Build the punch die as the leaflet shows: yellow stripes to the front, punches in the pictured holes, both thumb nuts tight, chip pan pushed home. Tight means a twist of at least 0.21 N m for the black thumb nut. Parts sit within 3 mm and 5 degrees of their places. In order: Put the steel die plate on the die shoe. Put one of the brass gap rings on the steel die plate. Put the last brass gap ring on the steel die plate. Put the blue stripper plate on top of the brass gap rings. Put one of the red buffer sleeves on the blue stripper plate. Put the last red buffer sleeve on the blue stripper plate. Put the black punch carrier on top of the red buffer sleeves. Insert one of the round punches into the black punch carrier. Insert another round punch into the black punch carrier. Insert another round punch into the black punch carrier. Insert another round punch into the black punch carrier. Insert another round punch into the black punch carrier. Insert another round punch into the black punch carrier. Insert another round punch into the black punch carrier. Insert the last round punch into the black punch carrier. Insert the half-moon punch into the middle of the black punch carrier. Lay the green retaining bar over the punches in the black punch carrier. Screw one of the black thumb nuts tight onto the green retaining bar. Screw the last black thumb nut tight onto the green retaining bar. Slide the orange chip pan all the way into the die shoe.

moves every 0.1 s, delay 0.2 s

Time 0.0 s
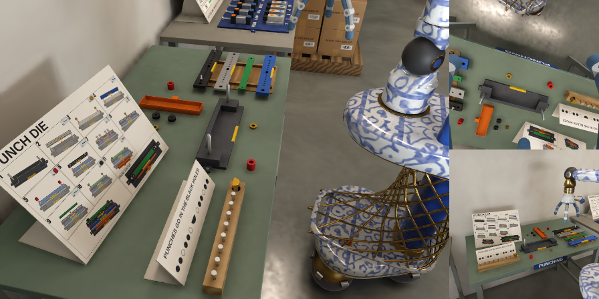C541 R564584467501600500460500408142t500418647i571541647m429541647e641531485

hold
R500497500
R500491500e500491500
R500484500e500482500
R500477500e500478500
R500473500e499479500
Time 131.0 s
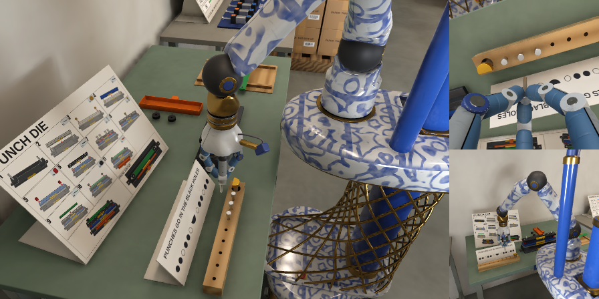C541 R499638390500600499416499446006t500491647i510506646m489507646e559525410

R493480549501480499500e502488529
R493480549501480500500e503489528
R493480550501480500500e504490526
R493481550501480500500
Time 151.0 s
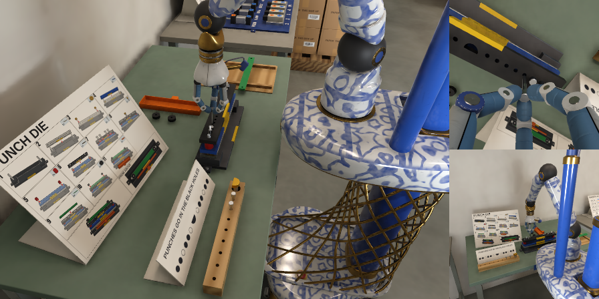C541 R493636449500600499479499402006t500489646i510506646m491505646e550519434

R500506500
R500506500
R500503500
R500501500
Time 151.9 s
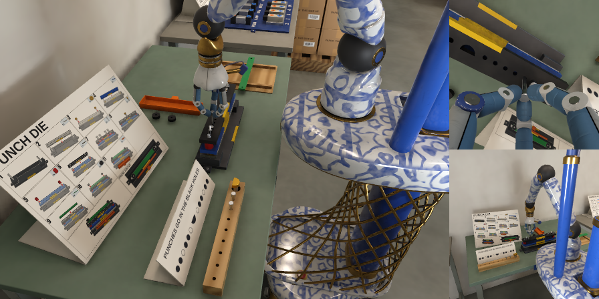C541 R492639449501600500479500402006t500488646i510506646m491505646e548520433

R501520501500500501500e487508495
R500516500e490506497
R500509500
hold
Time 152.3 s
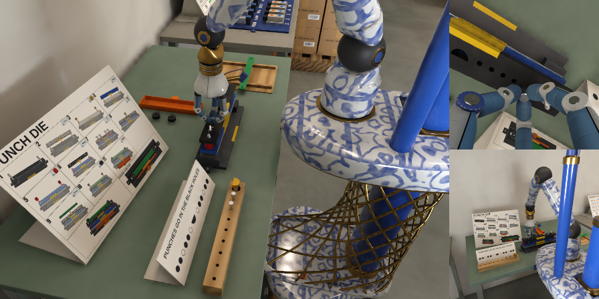C541 R493645449501600500478500402006t500488646i511506646m491505646e544523431

hold
hold
R500501500t500508496i490494494m509494494
Rt500503498i496498498m503498498
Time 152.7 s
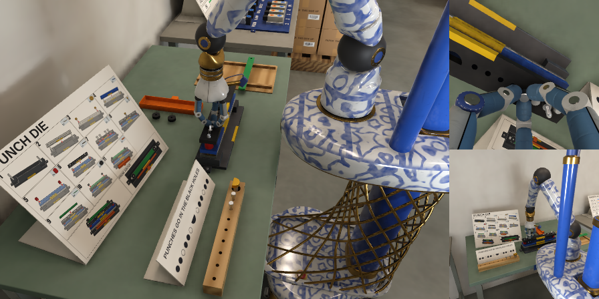C541 R493648449500600500478500402006t500488646i511506646m491505646e542524431

Rt500499500i501500500m499500500
Rt500499500i501501500m499501500
R500500500t500498500i502501500m499501500
Rt500498500i502501500m498501500
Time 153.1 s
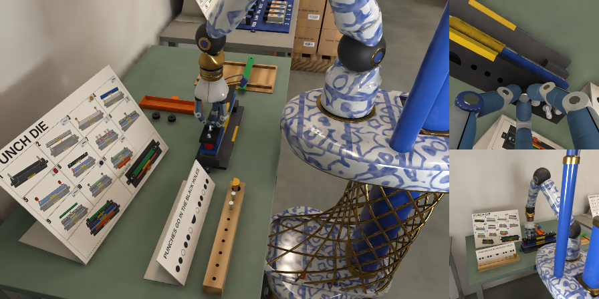C541 R493648449500600500478500402009t500487646i512506646m490505646e542524431

Rt500494500i505503500m494504500
R500498500t500489500i510506500m489507500
R500488500t500489500i510506500m489507500
R501478498500501500500
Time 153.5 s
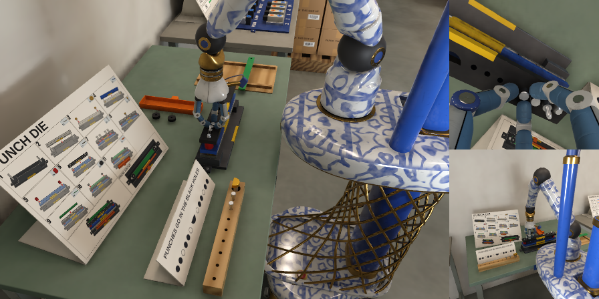C541 R493648449500600500478500402017t500483646i515508646m486508646e542524431

R503478484500507500500
R505484469500515500500m498501500
R507495458500520500500t500499500
R509505453499522500500
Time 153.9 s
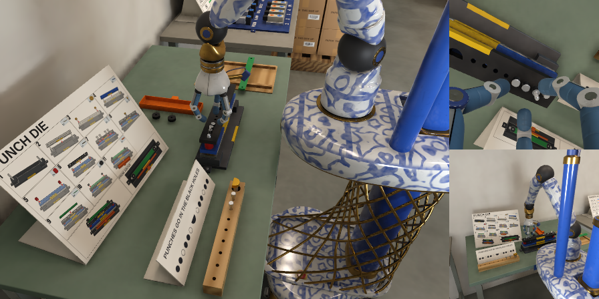C541 R493640444500600500471500404037t500473646i524513646m477513646e548520431

R509509452499523500500e509507472
R509509452499523500500
R510508451499523500500
R510509451499523500500
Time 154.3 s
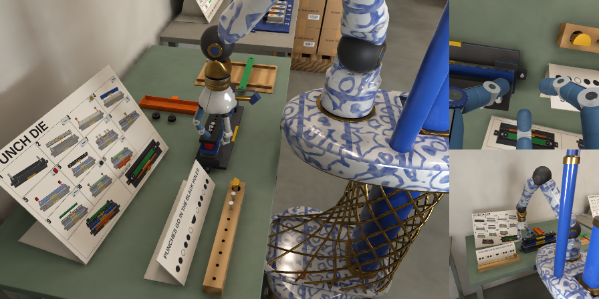C541 R497642424500600500441500419039t500473646i524514646m477514646e554521421

R509509451499523500500
R509509452499523500500
R509510453499523500500e513516470
R509512456499521500500
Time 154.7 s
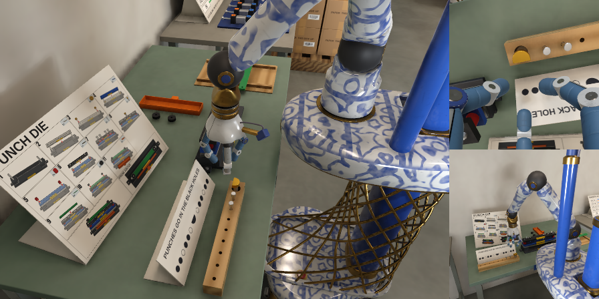C541 R501646402500600500417500445039t500472646i524514646m477514646e559526409

R506517470499514500500
R502519487499507500500
R501513496
hold
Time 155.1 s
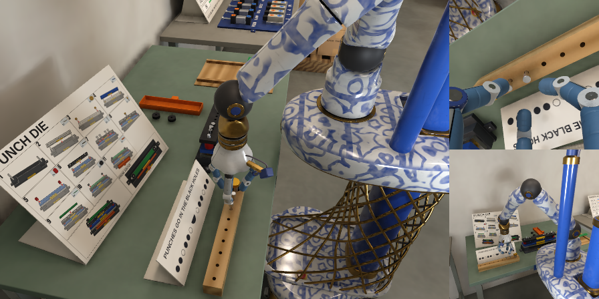C541 R505652387501600500405501469039t500472646i524514646m477514646e563533397

hold
hold
R499504501t500502500i498499500m502499500
R499508501t500504500i496498500m504498500
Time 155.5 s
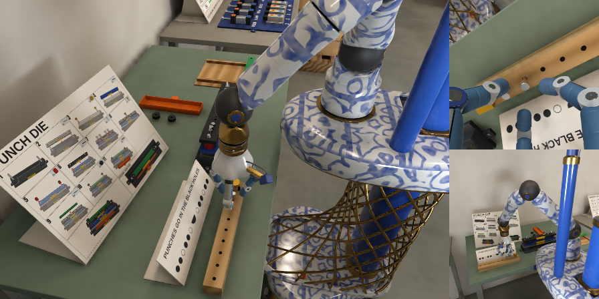C541 R505654386501600500405501470039t500472646i524514646m477514646e562535396

R499510500
R500512500500501501500t500504500i496498500m504498500
R501511500t500504500i497498500m504498500
R500508501500500500500i497498500m504498500
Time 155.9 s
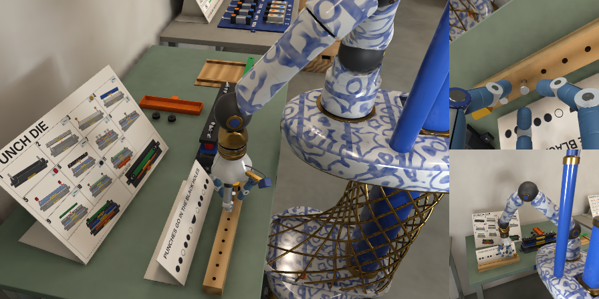C541 R504658386501600500405500470032t500476646i521512646m480512646e560536395

Rt500504500i496498500m504497500
R500501500t500504500m504497500
Ri496498500m504497500
Rt500504500i496498500m504498500
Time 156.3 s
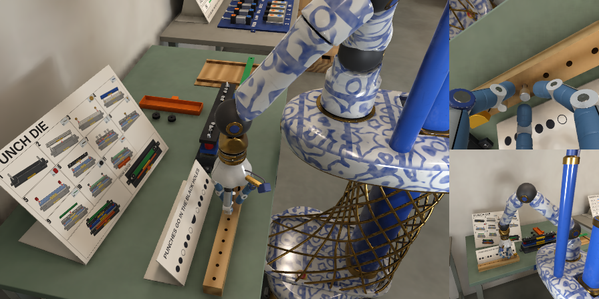C541 R504661386500600500405500470022t500481646i517510646m484509646e558538394

Rt500504500i496498500m504498500
R500497500i496498500m504498500
R500488500t500504500i496498500m504497500
R500477500t500504500i496498500m504497500e512489505
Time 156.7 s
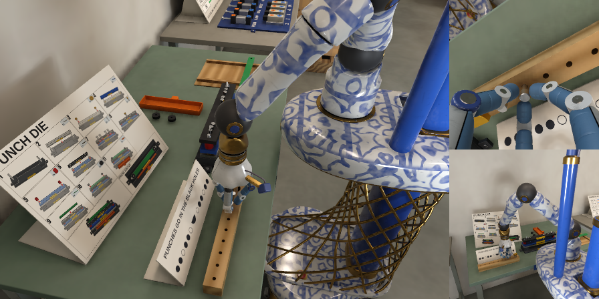C541 R504661386500600500405500470013t500485646i513508646m488507647e558538394

R500468501i496497500m504497500e516485509
R500464504500498500500t500504500i496497500m505498500e515482514
R497463517500493500500t500504501i496497500m504498500
R495464531501487500500i495497500
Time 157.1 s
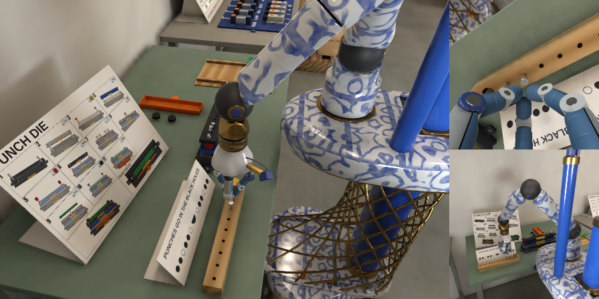C541 R505650387500600499405500470003t500490646i509505647m493504647e563534396

R493474544501482500500t500505500
R493486552501479499500t500505497i493496496m508495496
R492492555501477499500t500506497i493496496m508496496e490488528
R492493555501476500500m507496496e490490526
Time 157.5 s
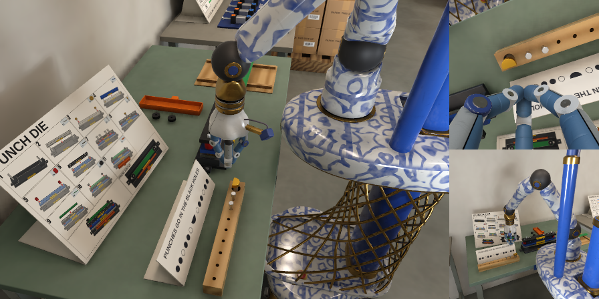C541 R502637401500600499414499450000t500492648i507504648m493504648e565524409

R492493555501477500500m507496496e490491527
R492494555501477500500e490493526
R492494555501477500500e490495524
R492493555501477500500e490497523
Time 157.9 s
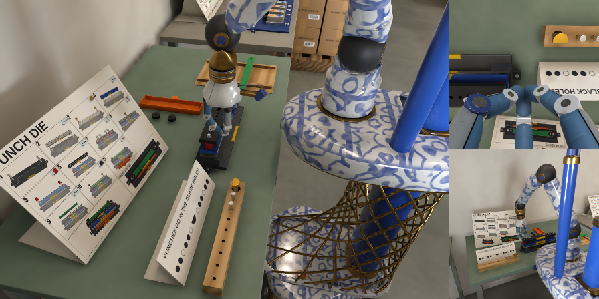C541 R499634425500600498436499423000t500492647i506504648m494503648e561518422

R492494555501477500500
R493496552501478500500
R495506537501484500500t500505497
R497516521501491500500i494496496m507497496
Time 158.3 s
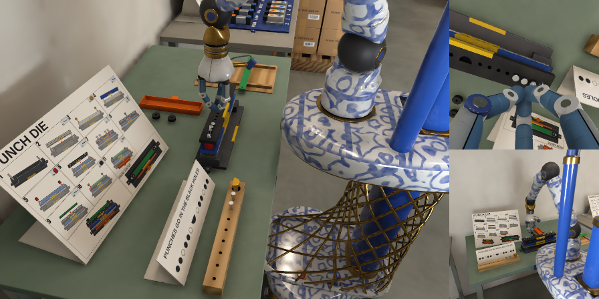C541 R495631449500600498467498406000t500492647i506504648m494503648e556517433

R499513508
Rt500504498m506497496
R500499500501500500500
hold
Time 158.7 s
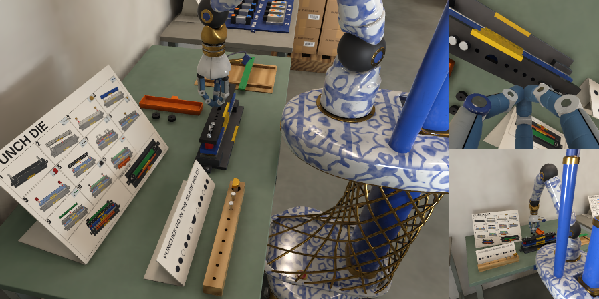C541 R494636457500600498479499402000t500492647i507503647m494503648e550518436

hold
R502498490500504500500i495497497
R503497478500509500500t500498499i501500498m500500498
R505502465500515500500t500487500i511506500m489506500e509500483
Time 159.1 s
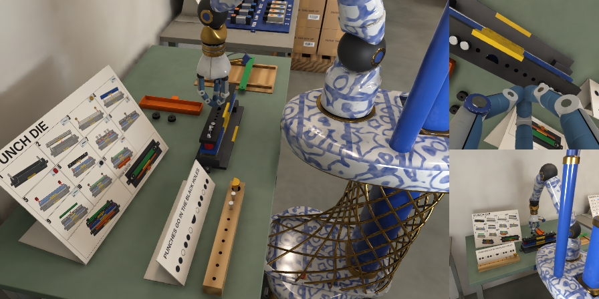C541 R494635457500600499478499402000t500492647i507503647m494503647e550519436

R506508456500519500500t500481500i518510500m482510500e508503477
R507510451500520500500t500482500m483510500e507504476
R507510450499521500500t500490500e507505475
R507510451499521501500e507507474
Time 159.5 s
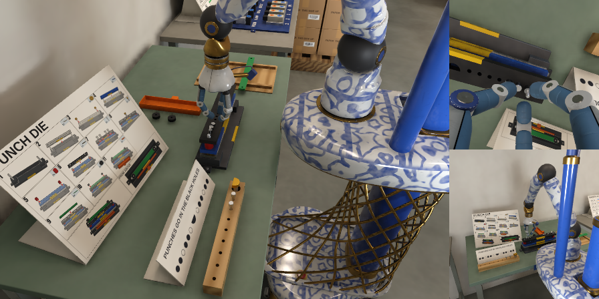C541 R497637440500600500456500410025t500478647i518509647m483509647e554519429

R507510451499521501500e508508473
R507510451499521500500t500501500i500501500m500500501e508510473
R507510451499520500500m501500500e508512473
R507511451499520500500m501500500e510513472
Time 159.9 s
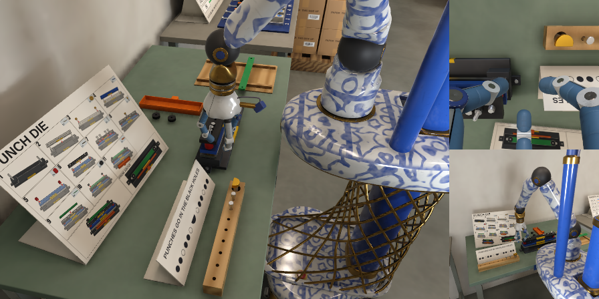C541 R500642419500600500430500429040t500472647i525513647m475514646e557522417

R507511452499521500500e510515472
R507511452499521500500e510517472
R507513456499519500500e509517474
R505518470499512500500e502516480
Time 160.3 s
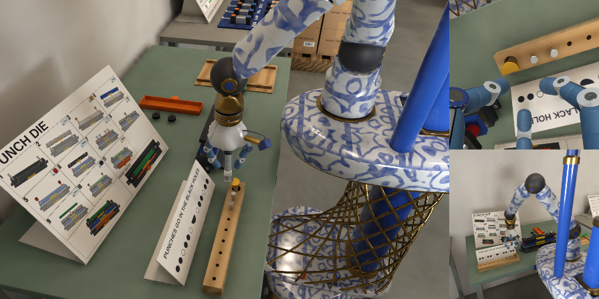C541 R503647397501600500411501455039t500473647i524514647m476514647e561528404

R502520486499506500500
R500513496
hold
hold
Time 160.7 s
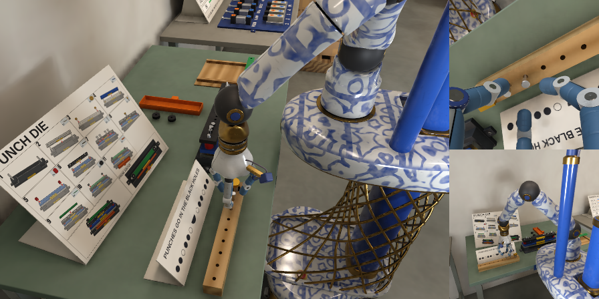C541 R505654386501600500405501470039t500473647i524514647m476514647e563535394

hold
R500503500t500503500i496498500m502498500
R501508500t500505500i495497500m504497500
R501511500t500505500i495497500m504497500
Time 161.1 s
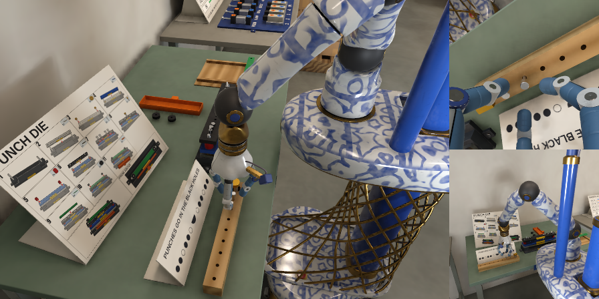C541 R505654386501600500405500470039t500473647i524514647m476514647e562536394

R500512501t500505500i494497500m505497500
R500511500t500505500i495497500m505498500
R500508500t500505500i494497499m505498500
R500504500t500505500i494496499m505497500
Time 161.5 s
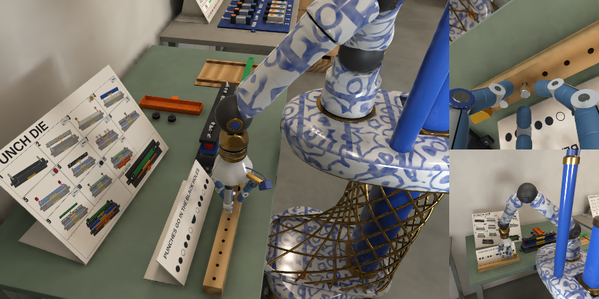C541 R505659386501600500405501470027t500479647i518511647m481511647e560538393

Rt500505500i495497500m505497500
Rt500505500i496497500m505497500
Rt500505500i496497500m505497500
Rt500505500i495497500m505497500
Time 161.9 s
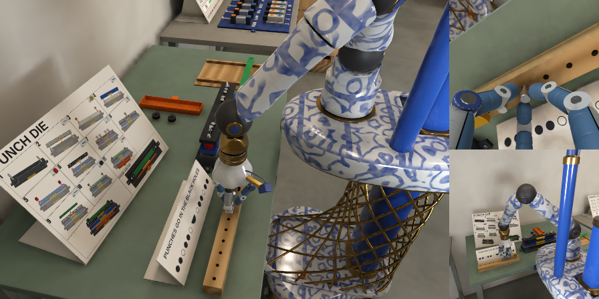C541 R505661386501600500405500470014t500485647i512507647m487508647e559539392

Rt500501499i498499499m502499499
Rt500505497i492496495m507496495
R500498500t500510494i487493491m513492491
R500488500t500512493i485491490m516491490
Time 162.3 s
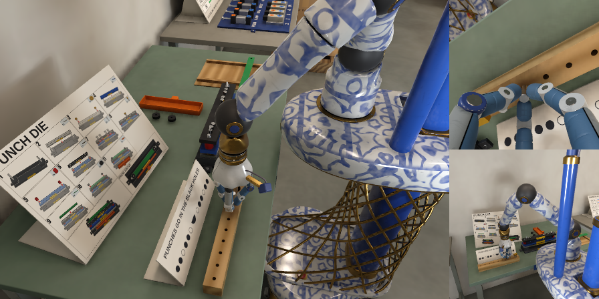C541 R505661386501600500405500470009t500487647i510506648m489507648e559539393

R500477501m515492491
R500469502t500511494i486492491e515486508
R499466505500498501500
R497468519500492500500
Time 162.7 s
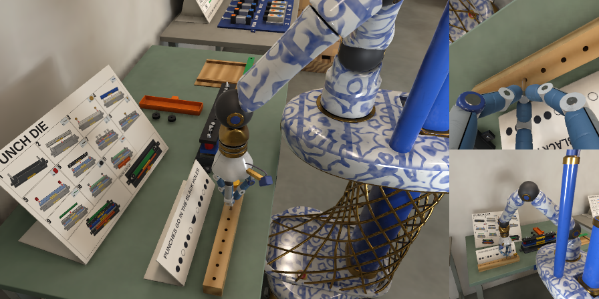C541 R505654386500600499405500470006t500489646i509505646m490506646e561536395

R495472536501485500500
R492480546501480500500
R492487551501478500500
R492490553501478499500e490487528
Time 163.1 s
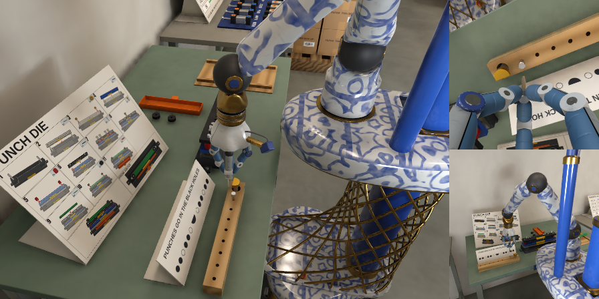C541 R503641397500600499411499455006t500489646i509505646m490506646e565527404

R492491554501478499500e491489527
R493491554501478500500e491490527
R492491554501477500500e491492527
R492491555501477500500e491494526
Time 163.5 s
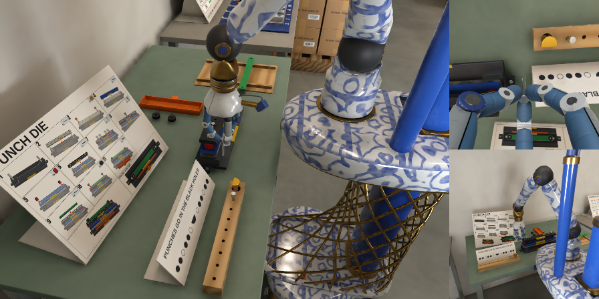C541 R500637420500600499431499428006t500489646i509505646m490506646e561520417

R492491554501478500500
R493491553501478500500
R493494550501479500500
R495505536501485500500
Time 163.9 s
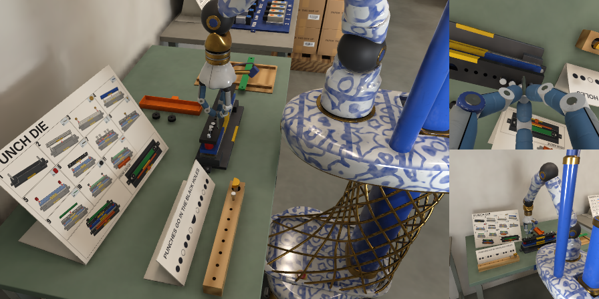C541 R496633444500600498460498408006t500489646i509505646m490506646e557517430

R497514520501492500500
R499511507501497500500
R500504502501499500500
hold
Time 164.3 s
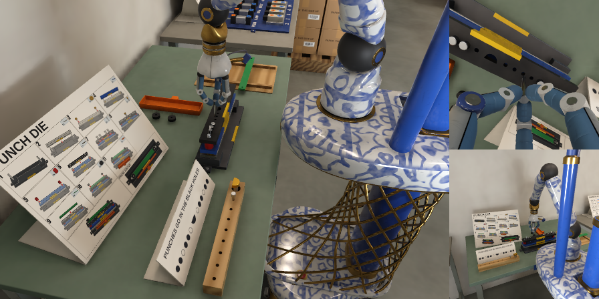C541 R494635457500600498478498402006t500489646i509505646m490506646e551518436

hold
R500500500499500501500
R501501500
R501502500499500501500
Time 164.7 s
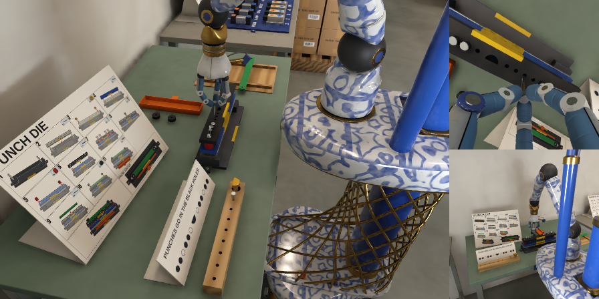C541 R494636457500600499479499402006t500489646i509505646m490506646e550519435

R501504499
R501506500
R500506500t500510495i485493491m515491491
R500504500
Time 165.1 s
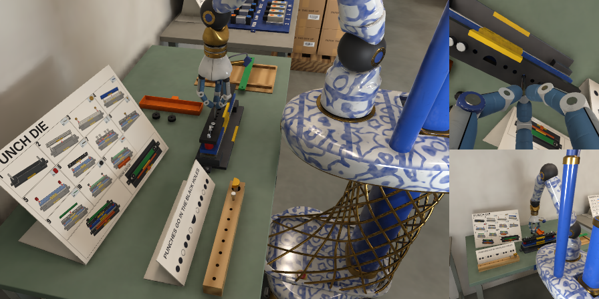C541 R495637457499600498479497402006t500489646i509505646m490506646e550518436

hold
hold
hold
R500510500e492505495
R500519500
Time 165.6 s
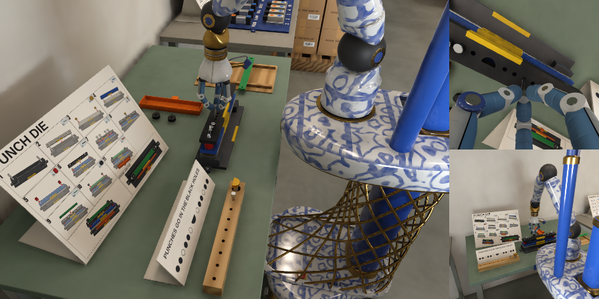C541 R495639457499600498479497402006t500489646i509505646m489506646e549519436

R500520500500500501500
R500517500
R501510501
hold
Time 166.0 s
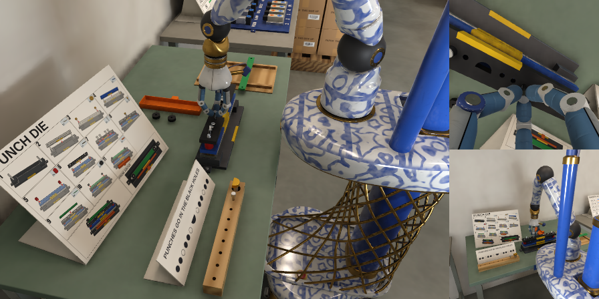C541 R495645457498600498479497402006t500489646i509506646m489506646e544522435

hold
hold
R500501500t500508496i489494493m512494493
Rt500503499i496498498m504498498
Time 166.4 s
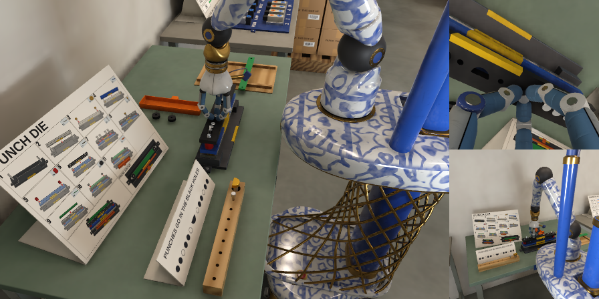C541 R495648457498600498479497402006t500489646i509506646m489506646e542523435

R500501500t500499500i501500500m499500500
Rt500499500i501501500m499500500
Rt500498500i501501500m499501500
Rt500498500i502501500m498501500
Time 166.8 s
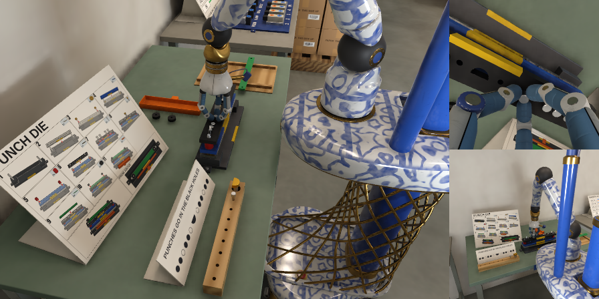C541 R495648457498600498479497402009t500488646i510506647m489506647e542523435

Rt500494500i506503500m495503500
R500498500t500489500i512507500m491506500
R500487500t500488500i512507500m490506500
R500475498500501500500
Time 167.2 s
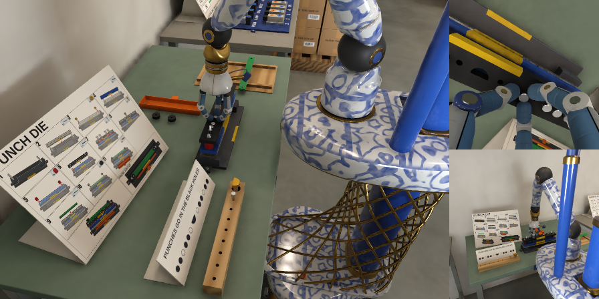C541 R495648457498600498479497402014t500485646i512507646m486508647e542523435

R502471486500507500500i504502500
R505475472500513499500
R507489460500519499500e520496482
R508504453500523499500e512502475
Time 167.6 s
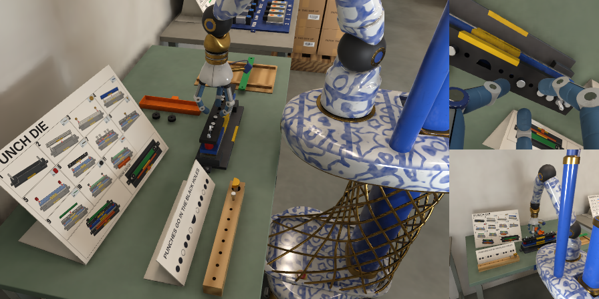C541 R495639454497600498475497403038t500473646i523514646m477513647e549519435

R509511449500523499500e507506472
R509512449499523499500e507507471
R509512450499524499500
R509512450499524500500
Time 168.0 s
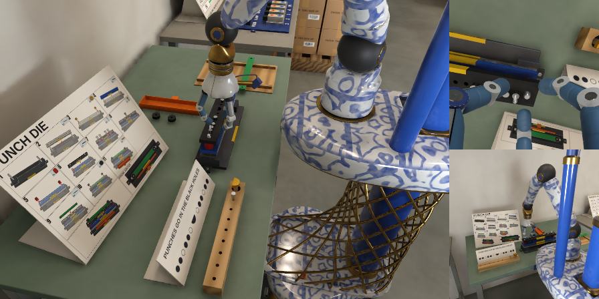C541 R499639435499600499446499416039t500473646i524514646m476514647e556519425

R509512450499523500500
R509512451499523499500
R509512451499523499500e512517467
R509514454499522500500
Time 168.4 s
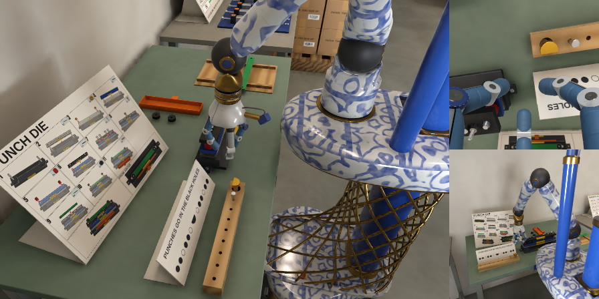C541 R503644413499600500419499441039t500473646i524514646m476514647e560524412

R506519469500515500500
R502520486499507500500
R500513496
R500504499499501500500
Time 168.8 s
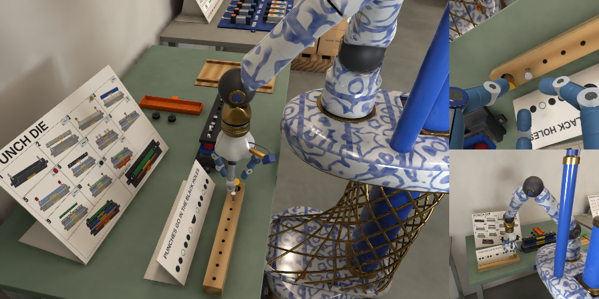C541 R506651395500600501405501467039t500473646i524514646m476514647e564532398

hold
hold
R500504501t500502500i498499500m503498500
R500508501t500505500i496498500m505497500
